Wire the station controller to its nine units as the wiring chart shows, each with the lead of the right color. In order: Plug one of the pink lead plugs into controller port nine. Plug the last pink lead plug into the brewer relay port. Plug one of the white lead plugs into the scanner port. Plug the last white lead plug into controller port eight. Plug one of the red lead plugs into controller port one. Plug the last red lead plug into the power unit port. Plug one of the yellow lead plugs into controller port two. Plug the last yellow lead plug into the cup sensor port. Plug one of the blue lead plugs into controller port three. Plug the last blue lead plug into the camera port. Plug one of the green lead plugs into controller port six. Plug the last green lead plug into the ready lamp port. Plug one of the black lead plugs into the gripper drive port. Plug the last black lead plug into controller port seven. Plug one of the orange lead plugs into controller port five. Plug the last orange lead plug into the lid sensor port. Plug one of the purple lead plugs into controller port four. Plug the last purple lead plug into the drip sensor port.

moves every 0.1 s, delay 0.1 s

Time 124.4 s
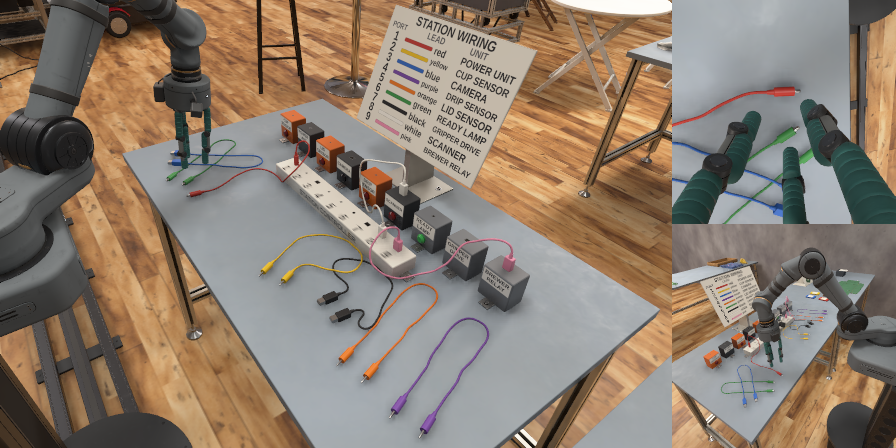C539 R412652501489599496462492408045e400543463

R506531492499498501500
R505532493500498500500
R503529494
R500524496
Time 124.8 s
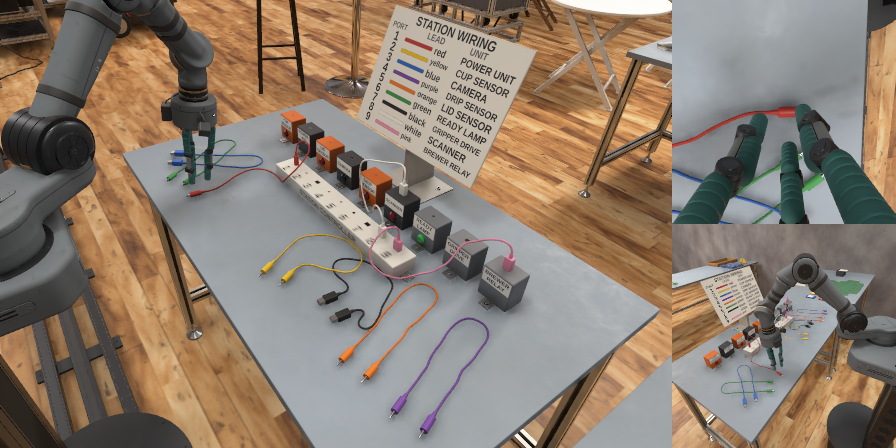C539 R414666498489599494465490407032e405550468

R499518498
R499513499
R499508500
R499505501500500500468
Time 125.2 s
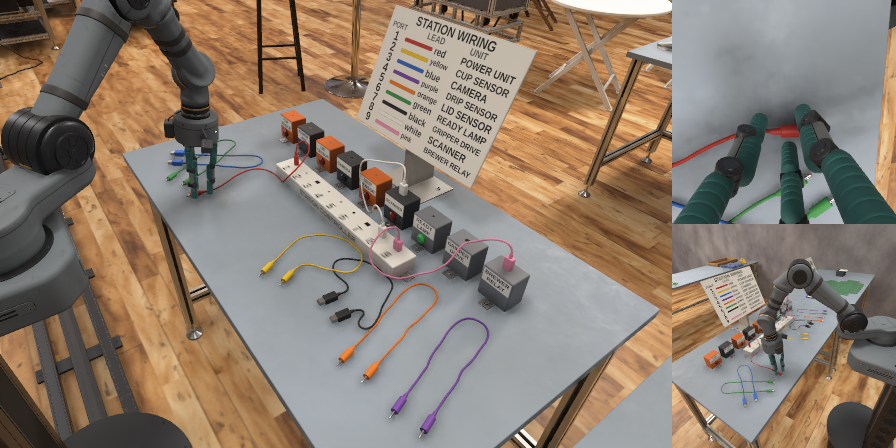C539 R414673497489599494465491407032e406552470

hold
R499503501500499501500
hold
R498501500
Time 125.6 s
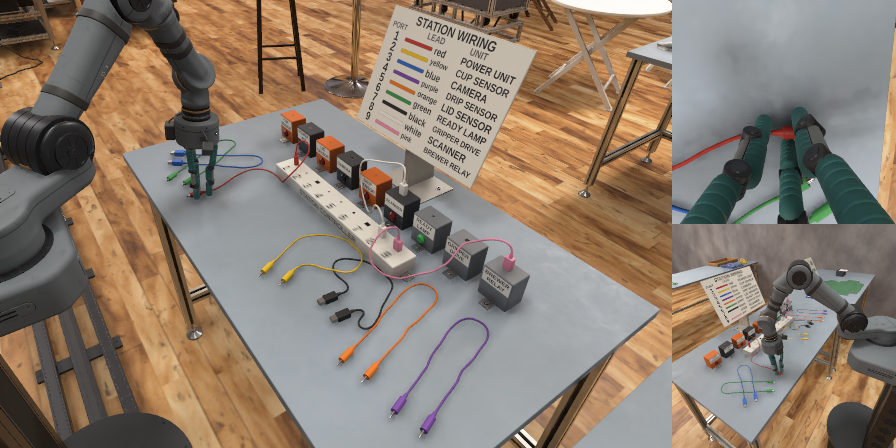C539 R414674498489599494466491407019e407553471

hold
hold
hold
hold
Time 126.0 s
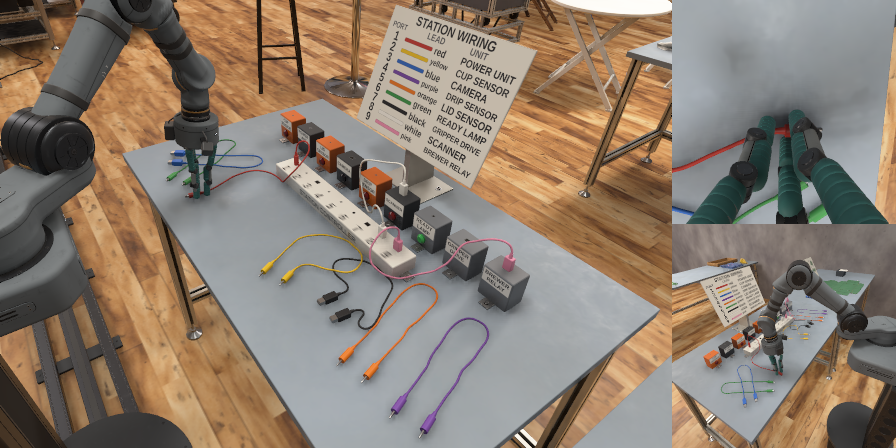C539 R414674498489599494466491406017e406553471

hold
hold
hold
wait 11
R500489500
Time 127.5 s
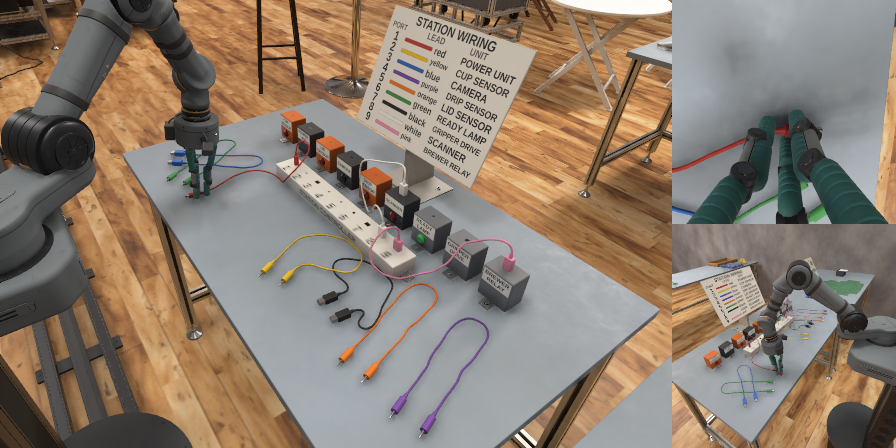C539 R414674498489599494466491406016e407553471

R502476502501500500500
R509464510506499498500
R516457519511499497500
R523457528516498497500
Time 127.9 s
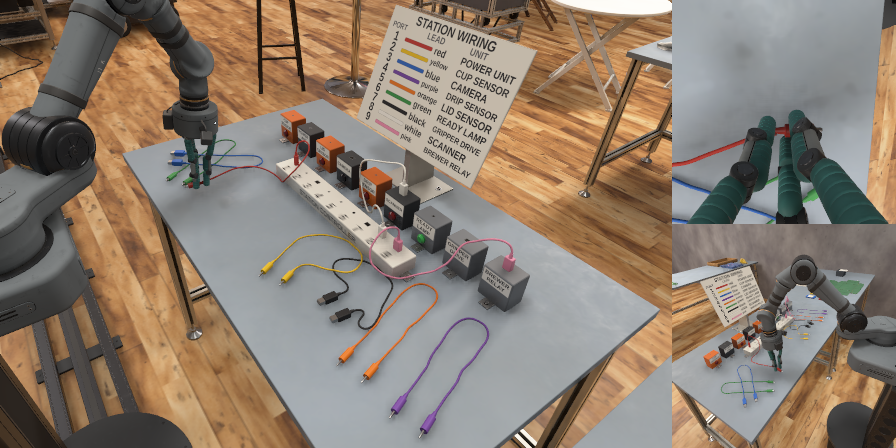C539 R416662500491600500466497406016e404545463

R530461536520497495500
R533467540522496493500
R534471541523497491500
R533476539521498487500
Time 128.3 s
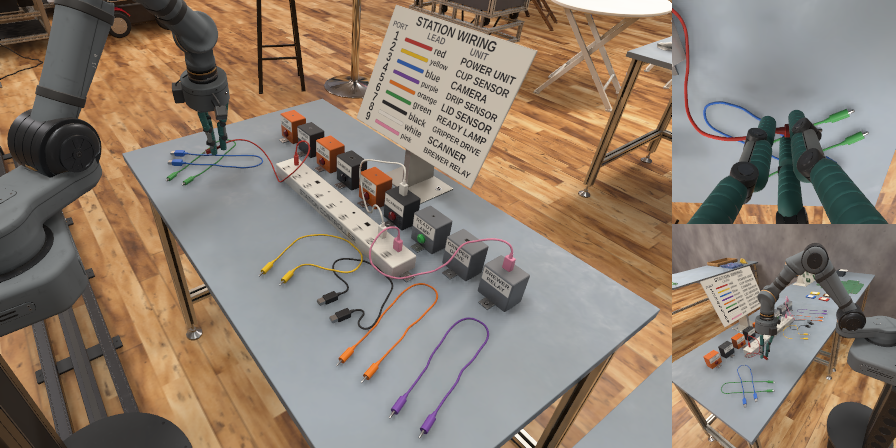C539 R427647513497597525471523407016e405540455

R532481536519500483500
R529487532516501480500
R527491529513502478500
R525494527511504476500e490507516
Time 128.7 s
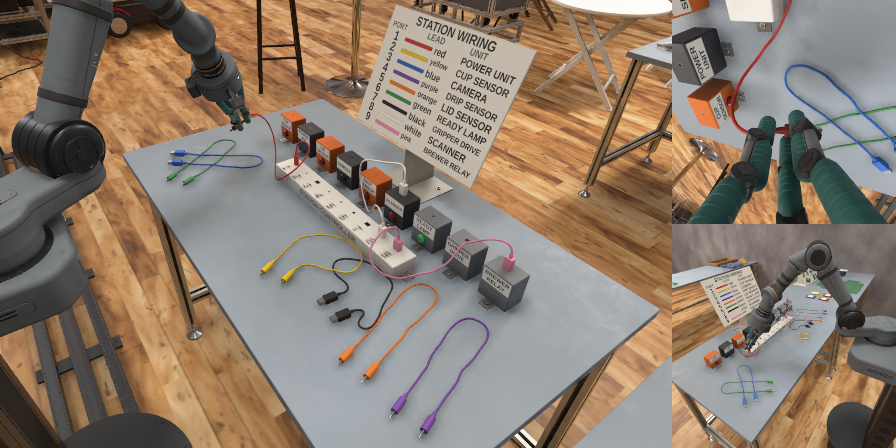C539 R441639528518585550481552417016e406539453

R522497525510504476500e489511523
R522499522508505475500e488516529
R520499522508505475500
R520501520507506475500
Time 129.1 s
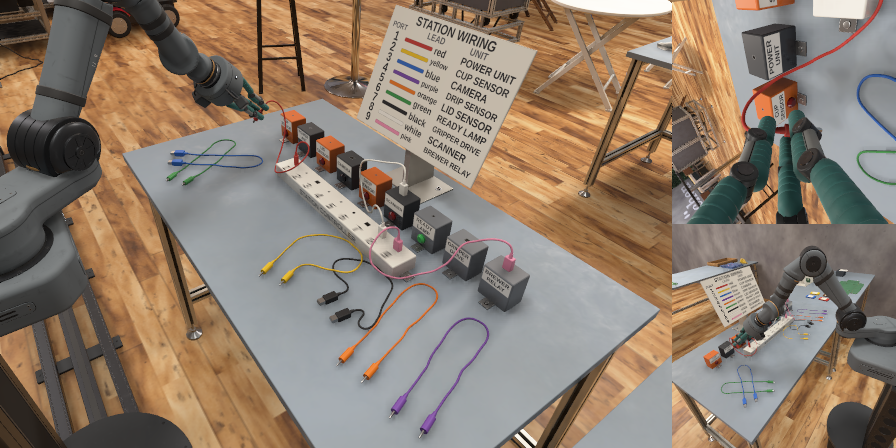C539 R452637539547566558498567426016e402543462

R520501520507506476500
R522502520507506476500
R525503519507506476500
R530505517506506477500
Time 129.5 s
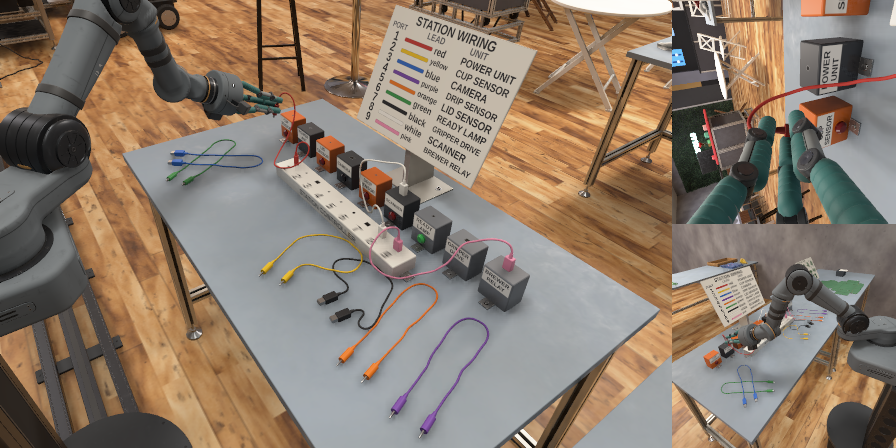C539 R463637548573535558519572433016e399563481

R534508513506505480500
R535511506504502488500
R533514499501501495500
R523515497
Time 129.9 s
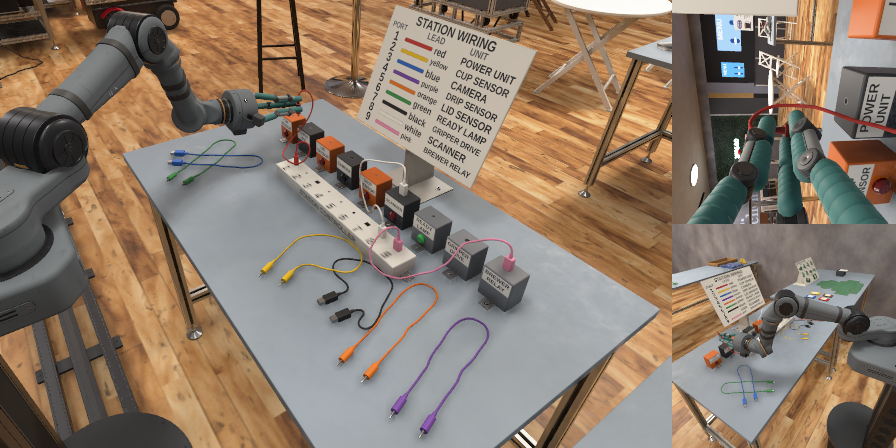C539 R477641553583513554531570436016e407581487

R510516499500499500500
R502511501
hold
hold
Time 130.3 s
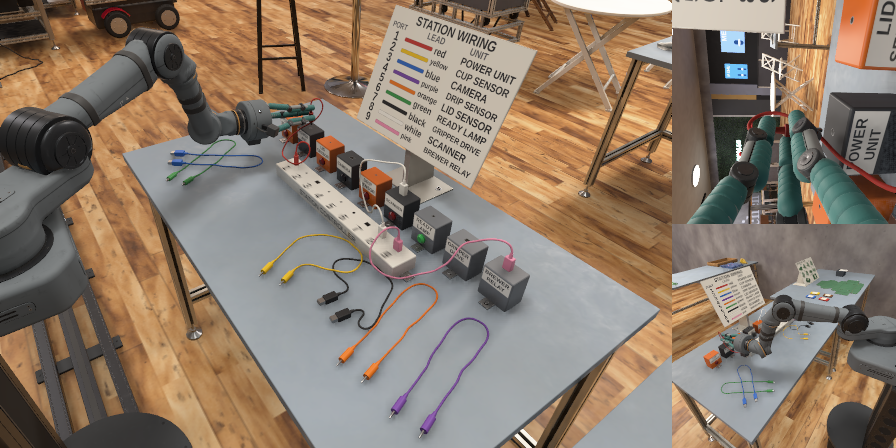C539 R482646552583513555532570436016e410585487

R500500500
hold
R499502501499500499500
R497503501499500498500
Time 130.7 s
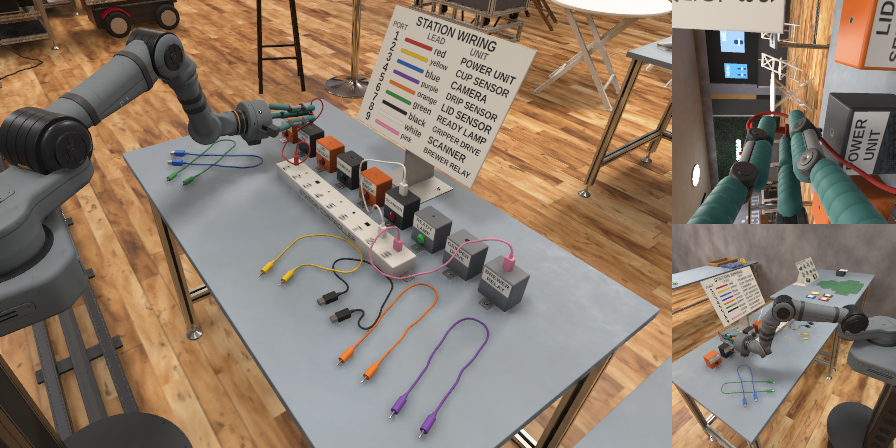C539 R482646552583513555532570436016e410585487

R498505500
R500506499
R500507500
R500507500
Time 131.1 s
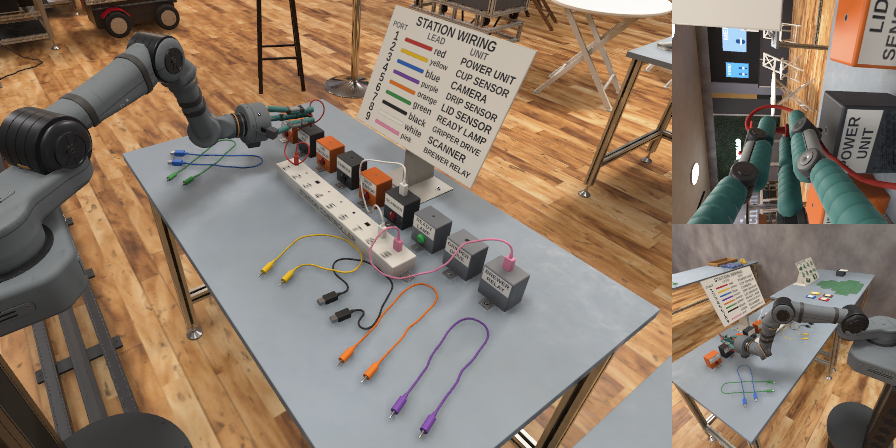C539 R481648552583512554533569435016e409588487

R500506499499500500500
hold
hold
hold
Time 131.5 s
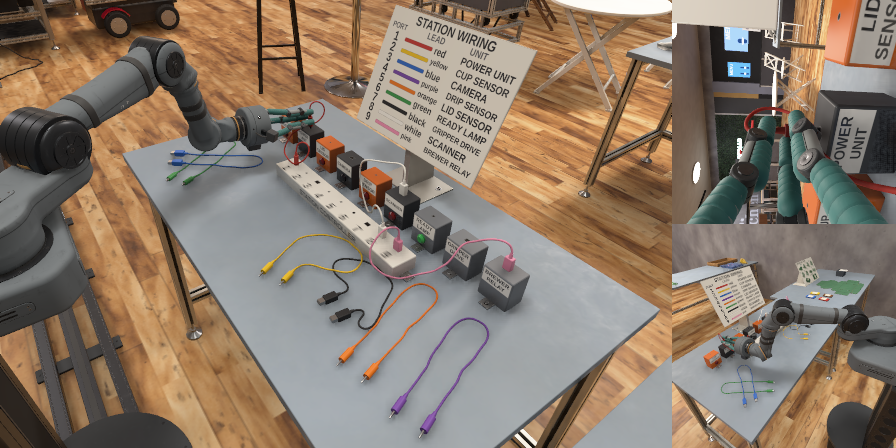C539 R481649552583511555534568435016e410589488

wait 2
R500507500
R500511500499500502500
R501514500499500503500
R501517500499500504500
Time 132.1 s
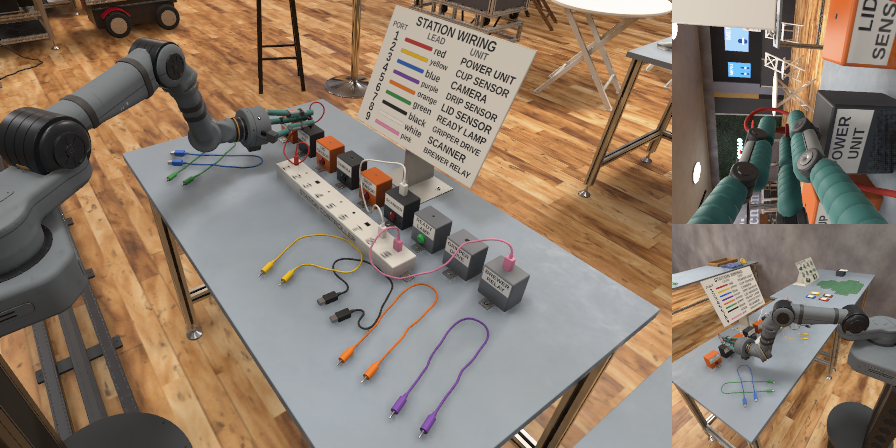C539 R481650552583511555534569436016e410590488

R501517500498500503500
R500514500497500501500
R500514500496500501500
R500513500496500503500
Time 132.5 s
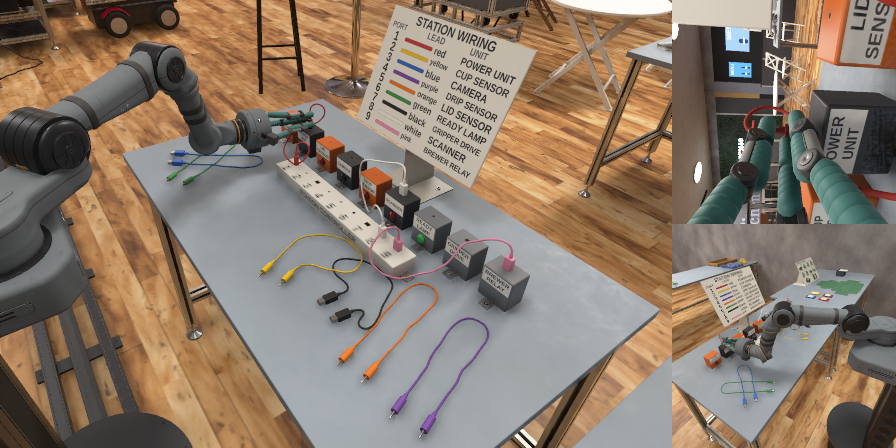C539 R481651552583510555534569436016e410592488

R501507500497500503500
R500502499499500502500
R500500499500500501500
hold
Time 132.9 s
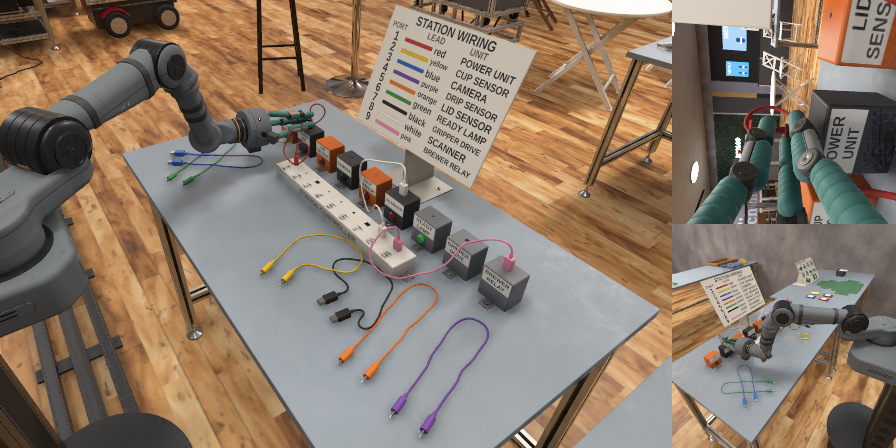C539 R481651552583512555534568435016e410590488

hold
R500500499500500500512
hold
hold
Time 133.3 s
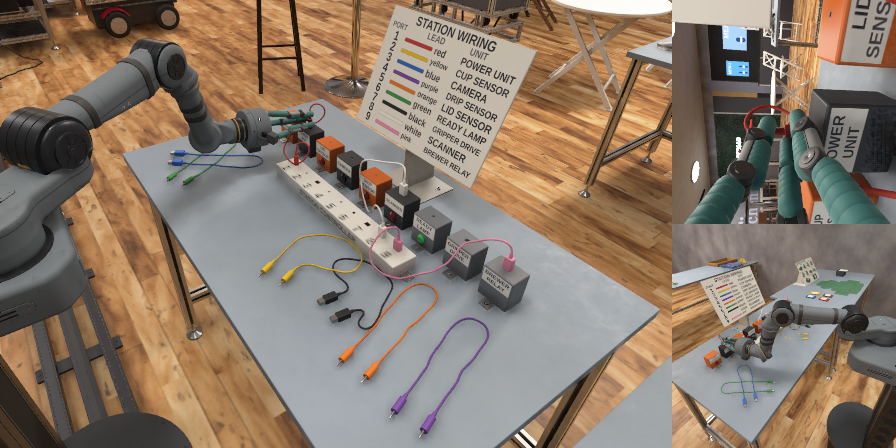C539 R481651552583512555534569435021e410590488

hold
R495499497
R486497491
R474492483500500500517
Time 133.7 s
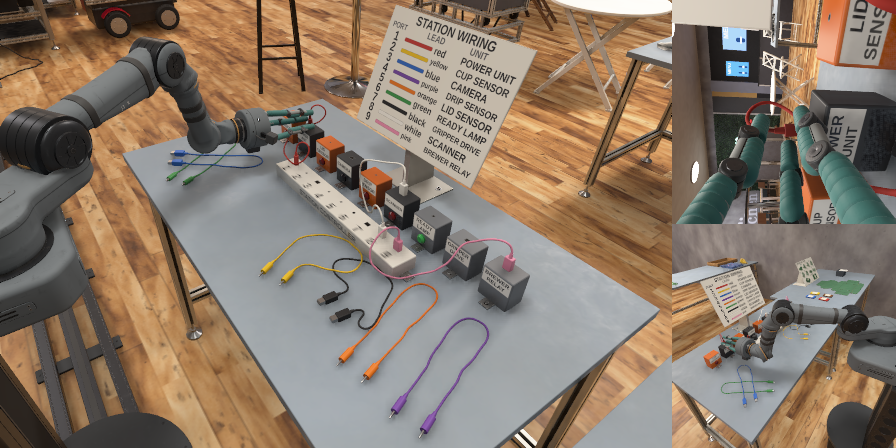C539 R480650551583512555533568435028e409589488

R465485477
R459480473500501500500
R456476470
R458473467500501502500
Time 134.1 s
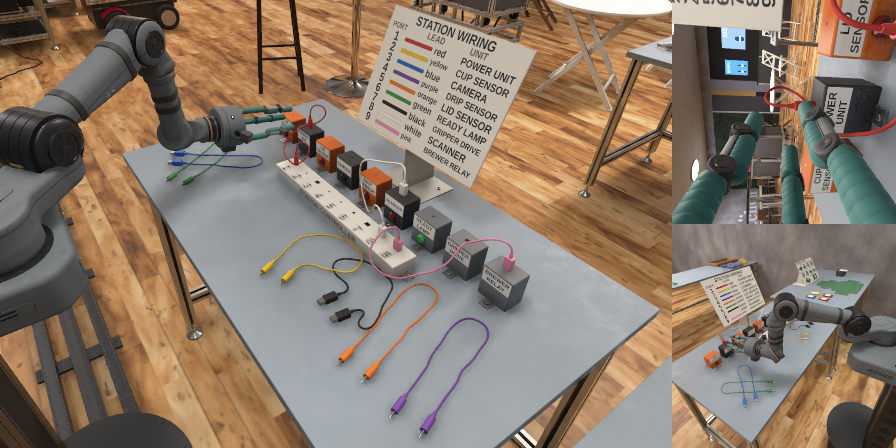C539 R464644541582513555533568435045e401579488

R465471463498501507500
R482473463497501513500
R501480466495501518500
R515489468493501522500
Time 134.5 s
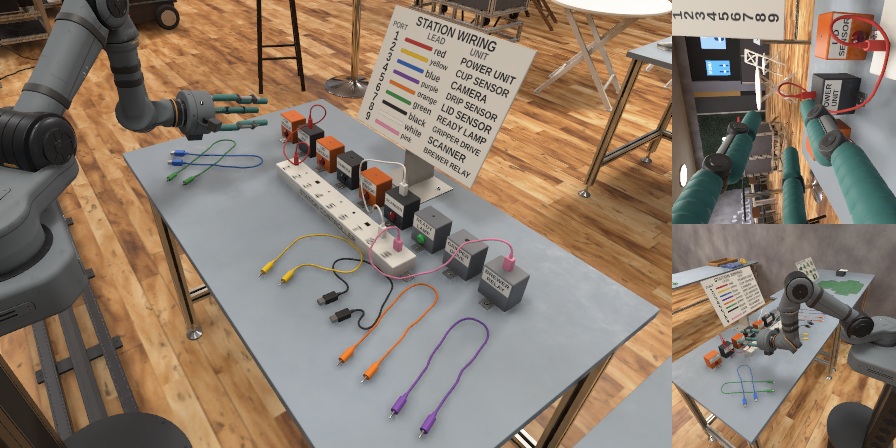C539 R453631524578530554520570432045e392552475

R519495470492498523500
R516497470490495522500
R513499468488493521500
R510502465487491520500
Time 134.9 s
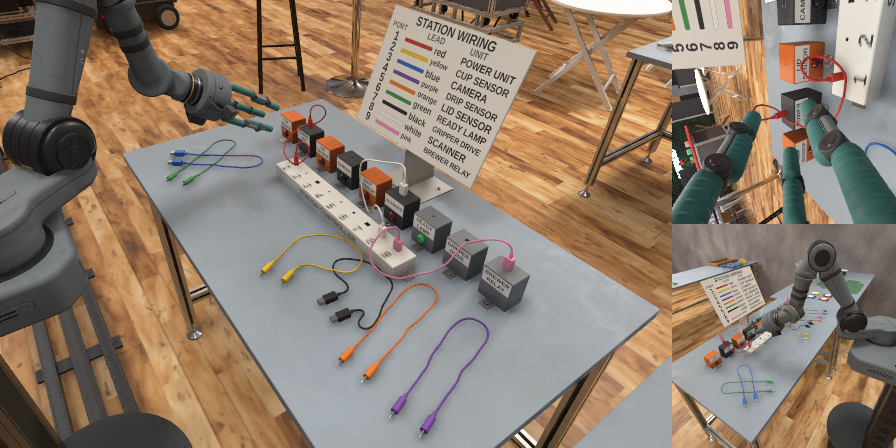C539 R459630511561560551502564423045e400535448

R508504461486490519500
R506507456485489517500
R505509451484488516500
R504512446483488516500
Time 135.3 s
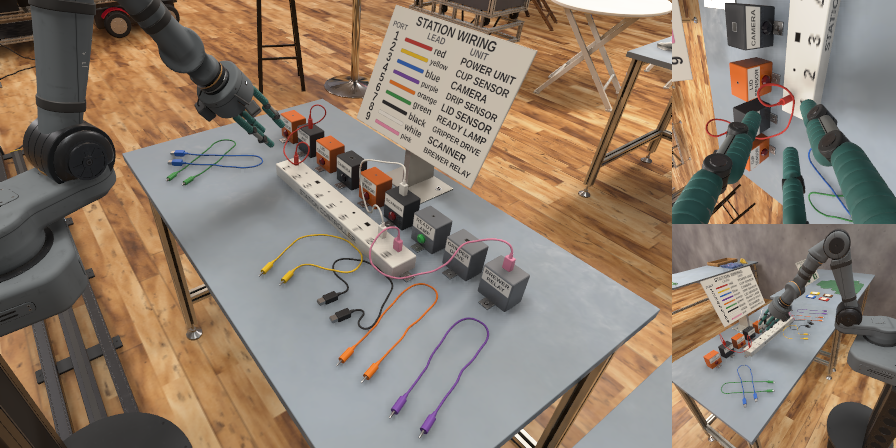C539 R462633493536583543501546411045e408531429

R503514442482488515500
R502516440482488513500
R501518439482489512500
R501520439482491511500
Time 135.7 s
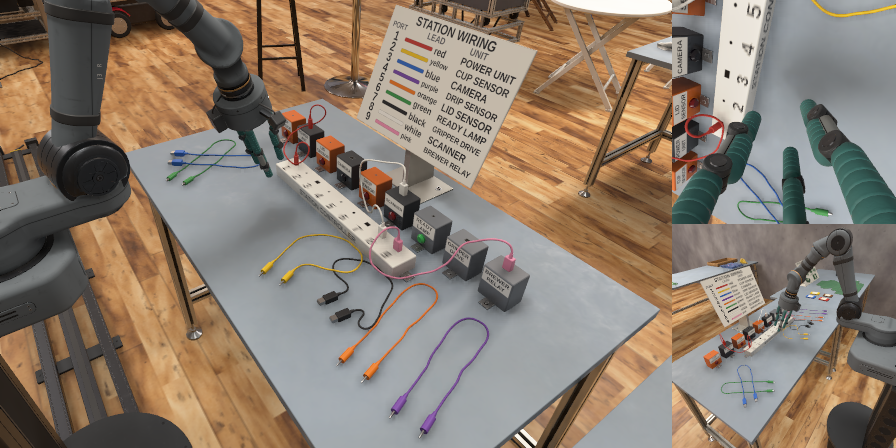C539 R462640467513596524510522403045e419531420

R501521438482492510500
R501520441483493509500
R501518446484494508500
R501515455486496506500
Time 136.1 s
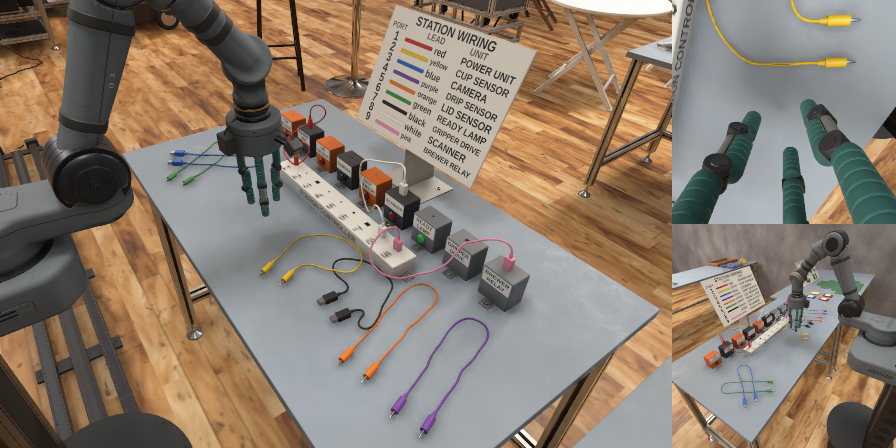C539 R462647445499600503518503402045e427533418

R501511466489497504500
R500507479493498503500
R500503491
hold
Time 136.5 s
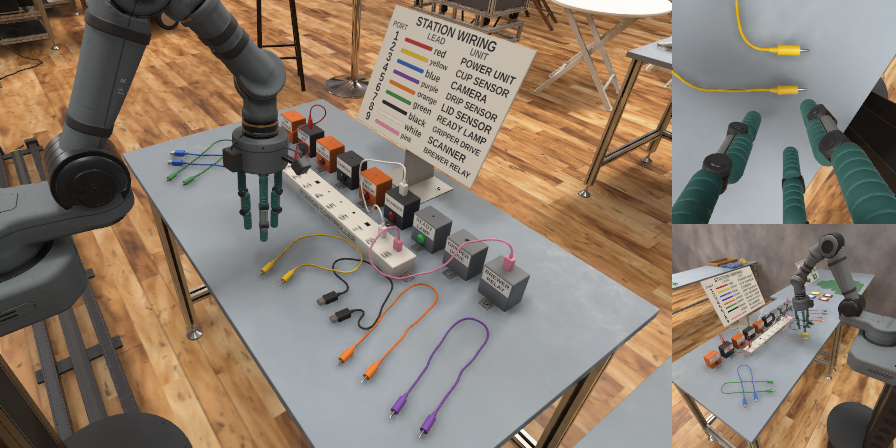C539 R463652433493599491522492403045e433536418

hold
R503512498499499500487
R508524496
R510531496499499500500
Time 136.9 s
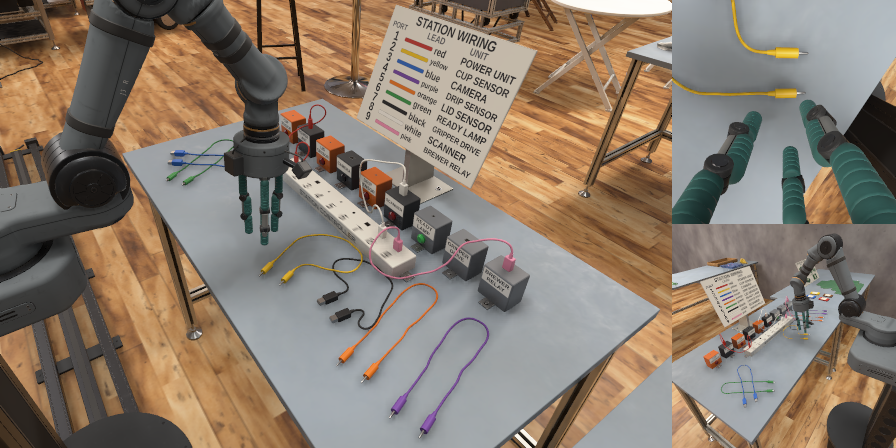C539 R464657432493599489523491403038e437539420

R509532496
R506529496500499499500
R503524497
R500518498
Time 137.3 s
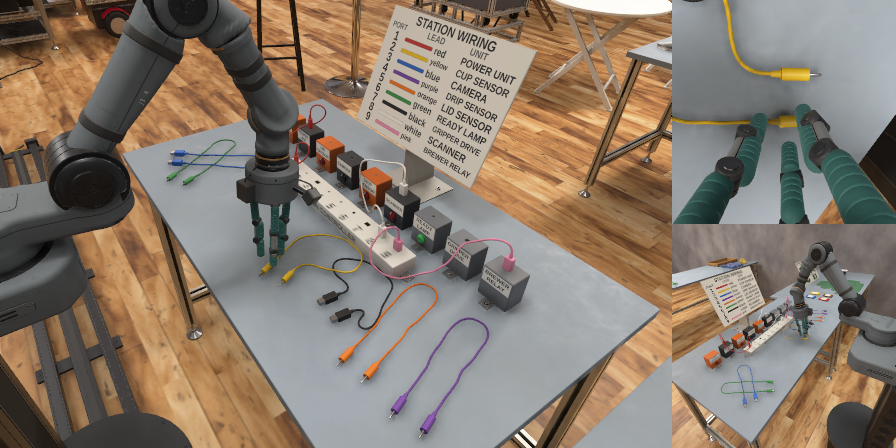C539 R467670430493599488524490403032e446546424

R499513499
R499508499
R499504500500500500468
R499502500
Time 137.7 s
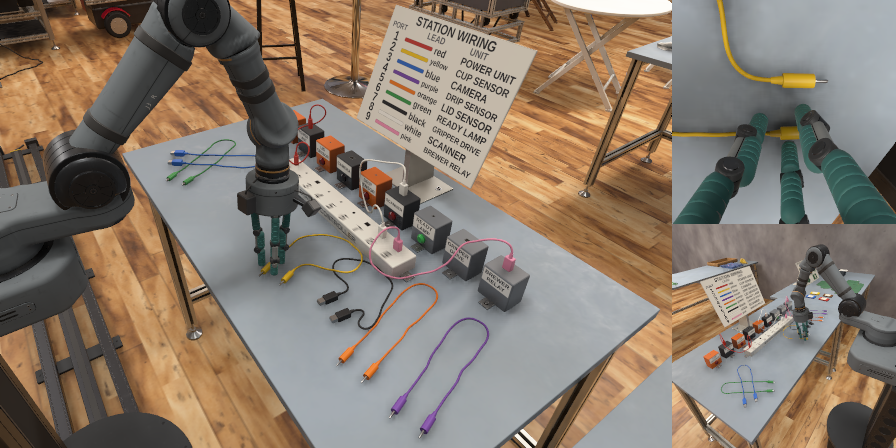C539 R467673430494599489524490403032e448548425

R499502500500500500500
hold
hold
hold
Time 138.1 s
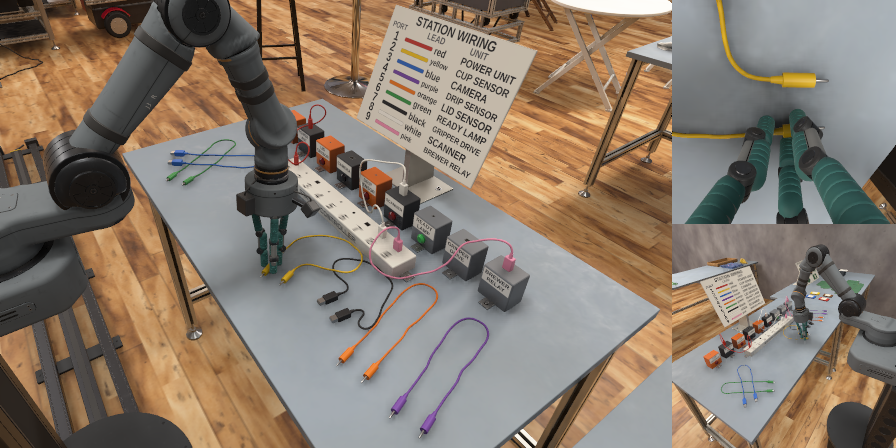C539 R466674430494599489524491403018e448548425

hold
hold
hold
hold
